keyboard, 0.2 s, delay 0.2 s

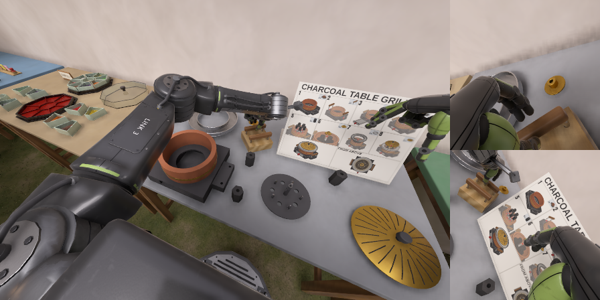R 412 254 263, -1 100 0, -30 -1 95, 96, tips 15 -12 123, 24 105 124, 6 106 125, -10 40 66, -21 39 60. L 137 431 541, -5 98 17, 25 17 -95, 29, tips 15 -25 125, 24 -69 126, 6 -69 126, -10 -40 66, -21 -39 60. Base. Head 23 48. Camera 517, 0 75 67, 100 0 0

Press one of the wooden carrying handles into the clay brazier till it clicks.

L> x29 thumb 3 -32 -13 index -2 18 -5 middle 0 18 -6 ring 0 0 -3 little 0 0 -2
